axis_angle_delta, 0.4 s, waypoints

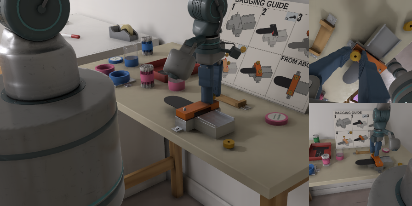R 462 -91 63, 0 -1 -100, -98 -20 0, 26. Camera -360 -749 514, 63 67 -40, 71 -70 -6

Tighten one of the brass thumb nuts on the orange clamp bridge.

position: 0.3 1.2 0.0; rotation: 0.01 -0.01 -1.00 54.7; gripper: 1.5
